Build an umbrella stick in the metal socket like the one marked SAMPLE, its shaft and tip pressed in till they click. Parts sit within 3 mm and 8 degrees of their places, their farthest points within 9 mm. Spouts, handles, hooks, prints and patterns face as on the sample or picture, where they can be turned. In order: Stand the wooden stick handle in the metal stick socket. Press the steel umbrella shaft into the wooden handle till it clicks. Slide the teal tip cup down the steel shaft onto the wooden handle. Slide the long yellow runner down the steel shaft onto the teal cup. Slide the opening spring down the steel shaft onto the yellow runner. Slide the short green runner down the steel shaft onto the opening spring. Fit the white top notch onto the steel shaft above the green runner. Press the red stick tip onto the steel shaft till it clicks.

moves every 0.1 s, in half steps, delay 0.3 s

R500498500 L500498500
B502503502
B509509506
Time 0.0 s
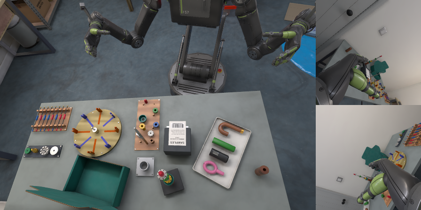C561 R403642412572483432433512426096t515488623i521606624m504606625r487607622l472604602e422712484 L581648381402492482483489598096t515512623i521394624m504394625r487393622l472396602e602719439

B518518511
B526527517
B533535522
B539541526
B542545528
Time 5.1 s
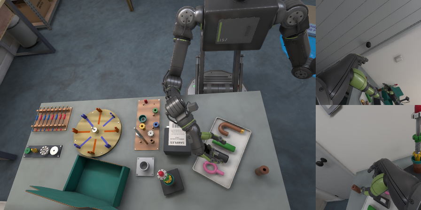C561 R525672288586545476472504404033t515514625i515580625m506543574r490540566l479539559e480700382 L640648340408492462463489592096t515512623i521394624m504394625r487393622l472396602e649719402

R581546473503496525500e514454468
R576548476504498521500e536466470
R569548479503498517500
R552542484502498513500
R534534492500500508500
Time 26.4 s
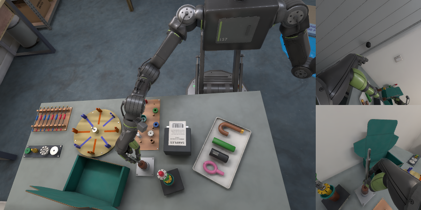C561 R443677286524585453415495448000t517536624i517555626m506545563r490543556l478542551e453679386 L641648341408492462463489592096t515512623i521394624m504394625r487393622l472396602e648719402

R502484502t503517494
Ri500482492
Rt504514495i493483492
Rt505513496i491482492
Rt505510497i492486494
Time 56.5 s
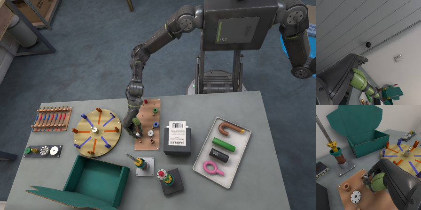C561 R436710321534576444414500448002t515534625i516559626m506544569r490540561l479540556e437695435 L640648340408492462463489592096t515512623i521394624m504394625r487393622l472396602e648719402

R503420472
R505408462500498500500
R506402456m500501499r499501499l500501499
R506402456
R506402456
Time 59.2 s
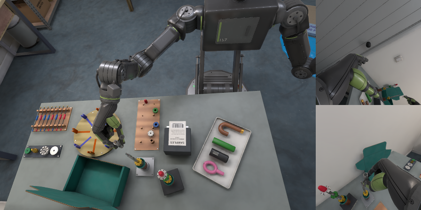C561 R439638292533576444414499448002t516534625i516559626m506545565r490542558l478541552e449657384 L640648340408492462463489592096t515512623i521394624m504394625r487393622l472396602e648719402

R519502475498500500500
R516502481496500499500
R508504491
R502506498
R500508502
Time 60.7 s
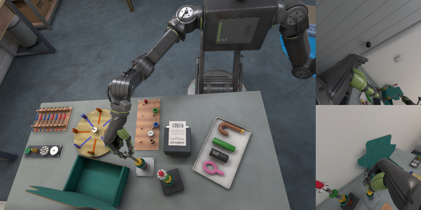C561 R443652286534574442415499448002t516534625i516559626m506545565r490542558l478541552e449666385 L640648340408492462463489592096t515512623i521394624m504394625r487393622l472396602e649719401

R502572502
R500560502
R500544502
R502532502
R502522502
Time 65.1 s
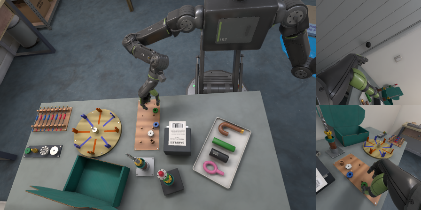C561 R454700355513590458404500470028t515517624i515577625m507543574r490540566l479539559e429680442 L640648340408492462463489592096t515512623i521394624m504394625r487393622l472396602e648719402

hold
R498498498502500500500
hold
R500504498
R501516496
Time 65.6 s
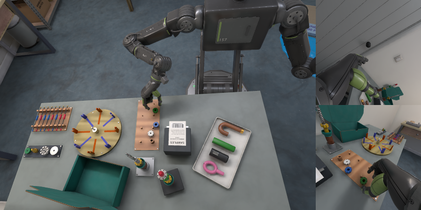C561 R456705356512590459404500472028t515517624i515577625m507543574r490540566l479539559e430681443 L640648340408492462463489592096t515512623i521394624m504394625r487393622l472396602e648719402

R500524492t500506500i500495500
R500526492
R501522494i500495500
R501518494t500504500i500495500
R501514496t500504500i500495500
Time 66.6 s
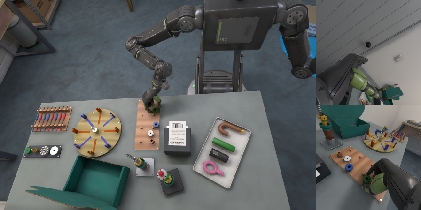C561 R455712354512591460404500472015t515525624i515568625m507543574r490540566l479539559e432685442 L640648340408492462463489592096t515512623i521394624m504394625r487393622l472396602e648719402

Rt501506498i501492498m500500497r500500497l500501498
Rl501500497
Rt500508498i501491498m500500497r500500497l501500497
Ri501492498m500500497r500500497l501501498
Rm500500497r500500497l500500498
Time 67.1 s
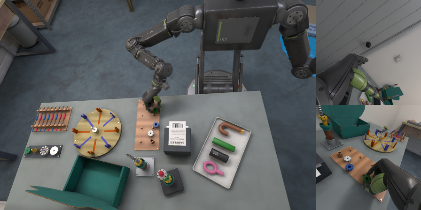C561 R456712354512591460404500472012t515527624i515565626m507543574r490540565l479539559e432686442 L640648340408492462463489592096t515512623i521394624m504394625r487393622l472396602e648719402

R498500498t501508499m500500497r500500497l500500498
Rm500500497r500500497l500500498
hold
Rm500500497r500501498l500501498
hold
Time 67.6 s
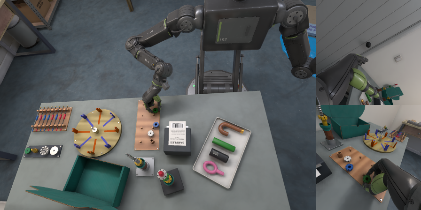C561 R456712354512591460404500472012t514527624i515564625m507543569r490540561l479539555e432686442 L640648340408492462463489592096t515512623i521394624m504394625r487393622l472396602e648719402

R500498498
R500482498t502508498m500501499r500502499l500501500
R500462498
R498450489
R493446474502496500500
R487436453502492500500
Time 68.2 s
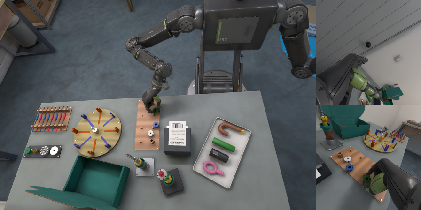C561 R456711353512591460404500472012t515527624i515564626m507544565r490541558l478541552e432685441 L640648340408492462463489592096t515512623i521394624m504394625r487393622l472396602e648719402

R482426435500488500500
R480422425498488500500
R480422423498488500500
R480420423500488500500
R480420425500488500500
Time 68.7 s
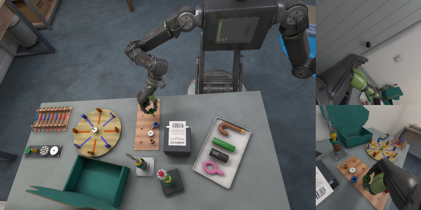C561 R453695344514591461406500467012t515527624i515564626m507544564r490542557l478541552e432684429 L640648340408492462463489592096t515512623i521394624m504394625r487393622l472396602e648719402

R478420424498488500500
R478420424498488502500
R479422427498488502500
R481426429498488500500
R481430431498490500500
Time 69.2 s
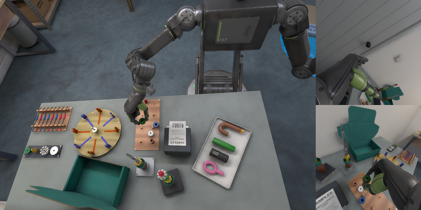C561 R447674323519591464410501457012t515527624i515564626m507544564r490542557l478541552e437678407 L640648340408492462463489592096t515512623i521394624m504394625r487393622l472396602e648719402

R481432437498492502500
R483436442496492501500
R484442446496492501500
R485446450498492502500
R486450455498494502500
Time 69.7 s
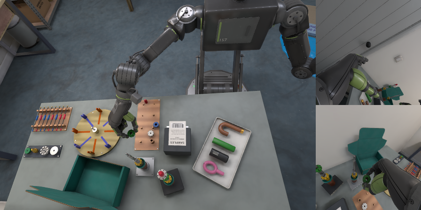C561 R442655304523591466415501447012t515527624i515564626m507544564r490542557l478541552e445664389 L640648340408492462463489592096t515512623i521394624m504394625r487393622l472396602e648719402

R488462465498496500500
R492476478498498500500
R494488489
hold
hold
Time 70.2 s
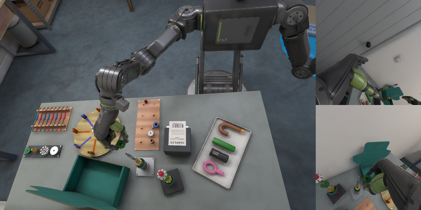C561 R439641291525591467419501441012t515527624i515564626m507544564r490542557l478541552e455647379 L640648340408492462463489592096t515512623i521394624m504394625r487393622l472396602e648719402

hold
hold
hold
R501498504
hold
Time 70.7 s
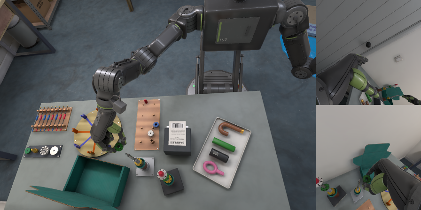C561 R438640290525591466419500441012t515527624i515564626m507544564r490542557l478541552e456645378 L640648340408492462463489592096t515512623i521394624m504394625r487393622l472396602e648719402

R499496504
hold
hold
R510500492500502500500
R520500481502504502500
R522500480502506502500
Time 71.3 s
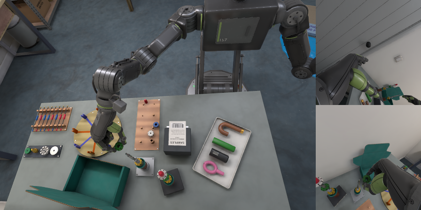C561 R438640290525591466419500441012t515527624i515564626m507544564r490542557l478541552e456645379 L640648340408492462463489592096t515512623i521394624m504394625r487393622l472396602e648719402

R517502485
R509504494500502500500
R502506498500502500500
R500510502
R500516502
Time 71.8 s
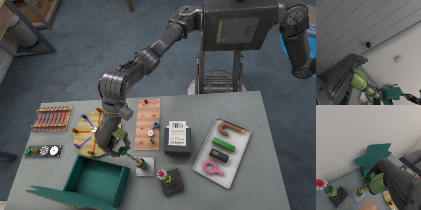C561 R442640286523591466417500444012t515527624i515564626m507544564r490542557l478541552e460644376 L640648340408492462463489592096t515512623i521394624m504394625r487393622l472396602e648719402

R498520502
R500524502
R499530504
R499536504
R500548502e483536513
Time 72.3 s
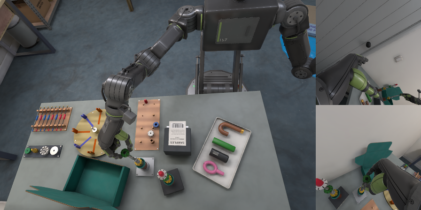C561 R442644285523591466417500444012t515527624i515564626m507544564r490542557l478541552e459647376 L640648340408492462463489592096t515512623i521394624m504394625r487393622l472396602e648719402

R500556502
R500558502
R500552502
R502540502
R502526502
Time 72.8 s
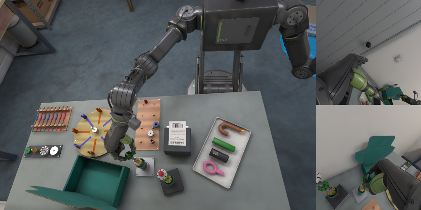C561 R442656285523591466417500444012t515527624i515564626m507544564r490542557l478541552e455656379 L640648340408492462463489592096t515512623i521394624m504394625r487393622l472396602e649719402

R500510502
hold
R500498502
hold
Rt500506499i501494499
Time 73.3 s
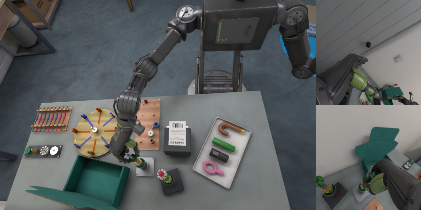C561 R442666285523591466417500444012t515527624i515564626m507544564r490542557l478541552e454663381 L640648340408492462463489592096t515512623i521394624m504394625r487393622l472396602e649719401

R500500502t500502500i500498500
Rt500499500i500501500
Rt500497500i500503500
Rt500495500i500505500
Rt500490500i500511500m500499504r500499504l500500502
Rt500494500i500508500m500500506l501498505
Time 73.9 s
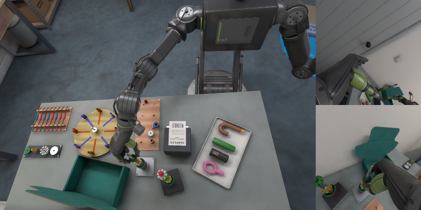C561 R442666285523591466417500444014t515526625i515566626m507544564r490542557l478541552e454663381 L640648340408492462463489592096t515512623i521394624m504394625r487393622l472396602e649719401

Rm499500506
Rm499500506r500500502l500500503
R499496504t500498500i500502500r500500502l500500502
R491490517m500500503l500500502
R481482533r500500502l501499502
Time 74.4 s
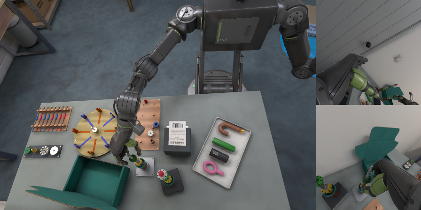C561 R442666285523591466417500444026t515518624i515576626m506544570r490541561l479539557e454663381 L640648340408492462463489592096t515512623i521394624m504394625r487393622l472396602e649719401

R473478548498502500500r500500502
R473482558498504498500
R486506562500512498500r500500502
R504536564498520500500r500499501
R518560565498526500500r500499501e471554556
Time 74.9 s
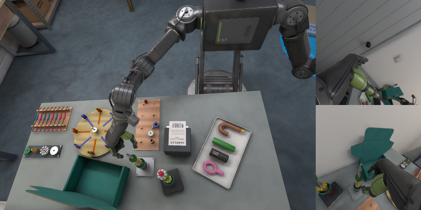C561 R438663293522591465416500445029t515516624i515577626m506544574r490541564l479539559e450664384 L640648340408492462463489592096t515512623i521394624m504394625r487393622l472396602e649719401

R528572566498530498500e477554557
R532578565498532498500e486554552
R532580565498534500500e491550549
R532582565498534500500
R531580563498532500500
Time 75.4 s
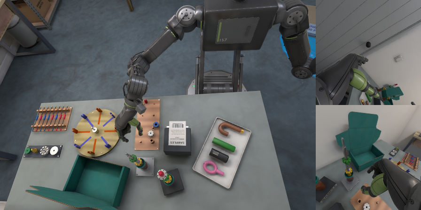C561 R441677310515590459407500464029t515516624i515577626m506544574r490540566l479539559e441676398 L640648340408492462463489592096t515512623i521394624m504394625r487393622l472396602e649719401

R528580554498528498500
R523578541498524498500
R516564521500516500500
R507544505500508500500
R502524498
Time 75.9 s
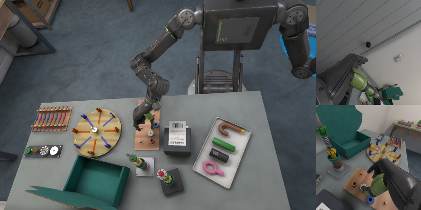C561 R448698325504589454400500492029t515516624i515577626m506544574r490540566l479539559e440689410 L640648340408492462463489592096t515512623i521394624m504394625r487393622l472396602e648719402

hold
hold
hold
hold
hold
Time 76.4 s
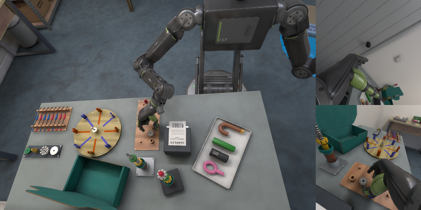C561 R449707327501588453400500498029t515516624i515577626m506544574r490540566l479539559e442694413 L640648340408492462463489592096t515512623i521394624m504394625r487393622l472396602e648719402

R500498498
hold
R500498500
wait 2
R500510498
R499520494t500505500i500493500
R499526494
R499522494t500505500i500493500
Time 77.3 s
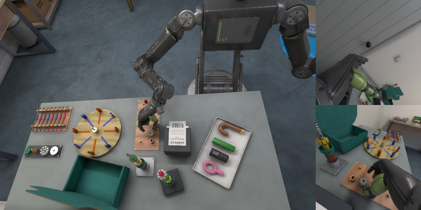C561 R449707326501588453400500498029t515516624i515577626m506544574r490540566l479539559e443694412 L640648340408492462463489592096t515512623i521394624m504394625r487393622l472396602e648719402

R499518494t500504500i500493500e500502500
R499516496t500504500i500493500
R500508498t500504500i500493499
Rt500505500i500492500
Rt500501500i500496500
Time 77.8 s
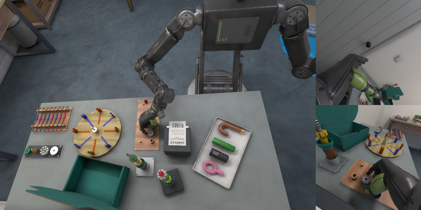C561 R449713324501588453400500498019t515522625i515568626m506544574r490540566l479539559e444696413 L640648340408492462463489592096t515512623i521394624m504394625r487393622l472396602e649719402

Rt500504499i500494498m500500499r500500499
Rt500508498i501491497m500500497r500500497l500500497
Rt501507498i501494497
Ri501494499m500500497r500500497
Rt500507499m500500497r500500497l500501498
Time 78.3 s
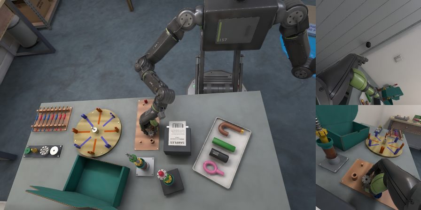C561 R449714324501588453400500498015t515524625i515563626m506544574r490540565l479539559e444696413 L640648340408492462463489592096t515512623i521394624m504394625r487393622l472396602e649719401

R498496500m500500497r500501498
R498480500
R498458498
R496436489500494500500
R492426478500490500500
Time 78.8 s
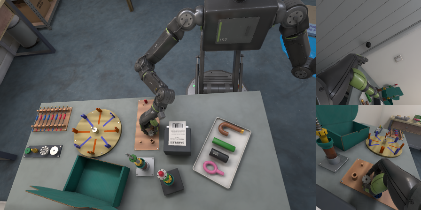C561 R449713324501588453400500498014t514524624i515563626m506544569r490541561l479540555e444696413 L640648340408492462463489592096t515512623i521394624m504394625r487393622l472396602e649719401

R486414467500484500500e494458466
R486406457500480500500e496450458
R483400452498478500500
R483400450498476500500
R483400450500476500500
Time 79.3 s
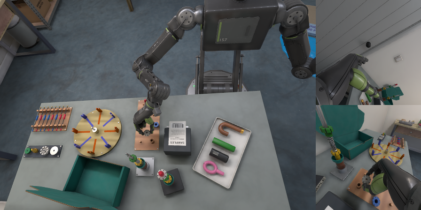C561 R447694318505589454401500489014t514524624i515563626m506544568r490541561l479540555e443689406 L640648340408492462463489592096t515512623i521394624m504394625r487393622l472396602e648719402

R485402452500476500500
R484404454498478500500
R484408456498480502500
R486414459498480502500t502507499i501493498l500500499
R487422463498482500500t502508499i501492498m500500499r499501499
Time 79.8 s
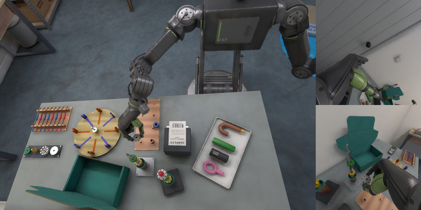C561 R443668305516589457405501467014t514524624i515563626m506544568r490541561l479540555e445675393 L640648340408492462463489592096t515512623i521394624m504394625r487393622l472396602e648719402

R488428467498484500500t502509499m500500498r499501498
R489436471498486502500t501510498i501491498l500501498
R492450478498490502500m500500498r500501498
R494466487500494500500t501509498m500500498
R497482495t501506499i501493498m500500499
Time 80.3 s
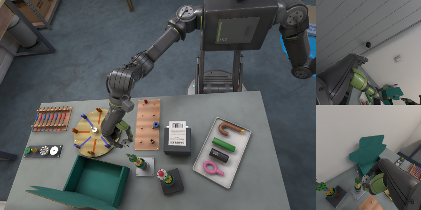C561 R440647294523589459412501452014t515525625i515563626m506544567r490542560l478540554e450658383 L640648340408492462463489592096t515512623i521394624m504394625r487393622l472396602e648719402

R498492500498500502500m500500501r500500501l501499501
Rr500499501
Rt500506499m500500502
Rr500499501l500500501
hold
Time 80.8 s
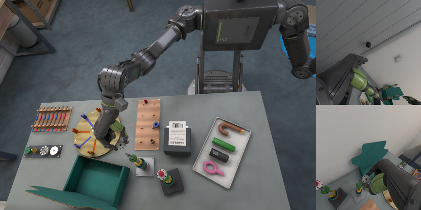C561 R439641291524588460415500448014t515525625i515563626m506544566r490542559l478541553e454650380 L640648340408492462463489592096t515512623i521394624m504394625r487393622l472396602e648719402

hold
R501500504
hold
hold
hold
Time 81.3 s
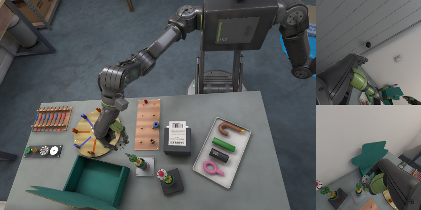C561 R439641291524588460414499448014t515524625i515563626m507544567r490541560l478540554e454650380 L640648340408492462463489592096t515512623i521394624m504394625r487393622l472396602e648719402

R503498493
R509498483
R512500480
R512500482
R509500485
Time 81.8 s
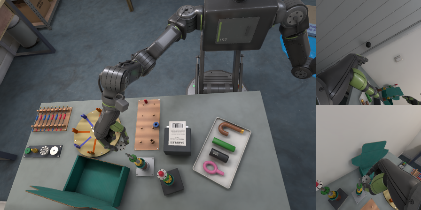C561 R439641290524588460414500448014t515524625i515563626m507544567r490541560l478540554e454651380 L640648340408492462463489592096t515512623i521394624m504394625r487393622l472396602e648719402

R506502489
R503504494502500500500
R500506498
R502508502
R502514502
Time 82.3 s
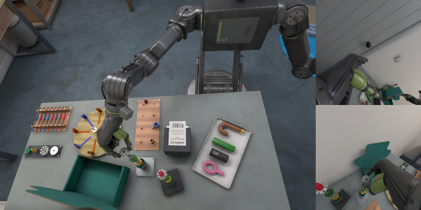C561 R442642285524589460414500448014t515524625i515563626m507544567r490541560l478540554e458649377 L640648340408492462463489592096t515512623i521394624m504394625r487393622l472396602e648719402

R500516502
R498518502e490514508
R499518504
R499516504
R502512502
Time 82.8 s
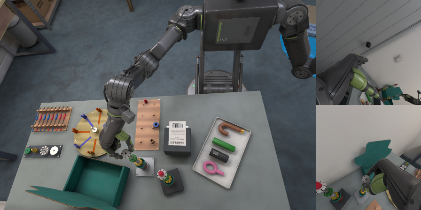C561 R442646285524589461415500448014t515524625i515563626m507544567r490541560l478540554e457651377 L640648340408492462463489592096t515512623i521394624m504394625r487393622l472396602e648719402

hold
hold
hold
R500498502t500503499i500497499
R500500502t500499500i500499500
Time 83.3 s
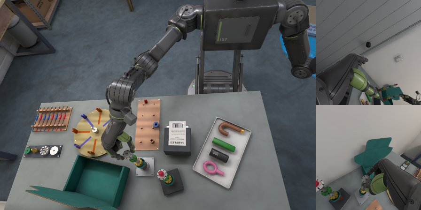C561 R442650285524589461415500448014t515524625i515563626m507544567r490541560l478540554e456654378 L640648340408492462463489592096t515512623i521394624m504394625r487393622l472396602e648719402

Rt500498500i500502500
Rt500496500i500504500
Rt500491500i500513499m500500502r500500502l500500501
Ri500513499r500499503l500500502
Rt501497500i500509500m500500502r500499504l500500503
Rm500499505r500499503l500500502
Rt500502500r500500502l500500502
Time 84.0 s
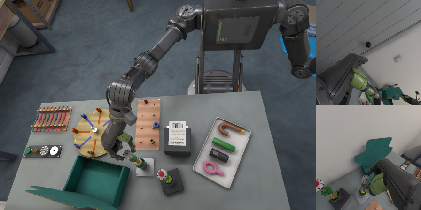C561 R442650285524589461415500448021t515520625i515568626m507544568r490541560l478540555e456654378 L640648340408492462463489592096t515512623i521394624m504394625r487393622l472396602e648718402

Ri500499500m500500504r500500502
hold
hold
R490490519l501499501
R481482535t500506500i500494500
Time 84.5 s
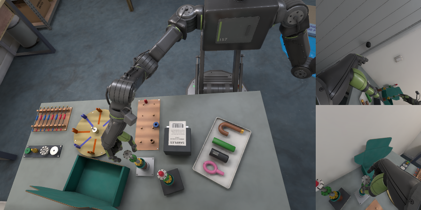C561 R442650285524589461415500448028t515517625i515577626m506543574r490540565l478540558e456654378 L640648340408492462463489592096t515512623i521394624m504394625r487393622l472396602e648718402

R474478550l501499501
R474484562500504500500i500494500
R484506574502512500500t500504499i500496499
R494532584504520501500t500508498i500491498m500500497r500500498l500500498
R500554586506524503500t500501500i500499500m499500500r500501500l500500501e458554557
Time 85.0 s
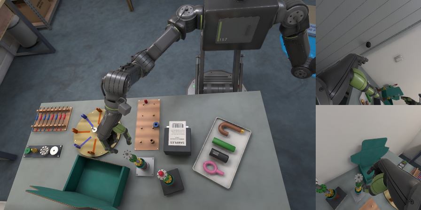C561 R438647293523589460414500448021t515522625i515572626m507544574r490540566l479539559e452655382 L640648340408492462463489592096t515512623i521394624m504394625r487393622l472396602e648718402

R498564583507524503500m500500501l500500501e462550560
R480570572510522502500m500500502r500500501l500500501e466540561
R460568561512520502500
R451564554512516500500
R453558552510512500500
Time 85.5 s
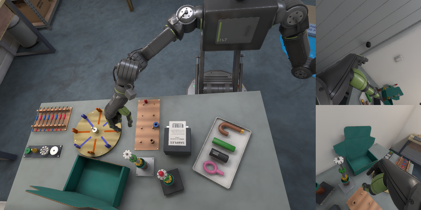C561 R435659315513591460406499466016t515525624i515569626m506544574r490541566l479539560e441667395 L640648340408492462463489592096t515512623i521394624m504394625r487393622l472396602e648719402

R473558564508512502500
R499556581504516501500
R519552591500518500500
R531546592498518500500e471478598
R538544591498516500500e473450599
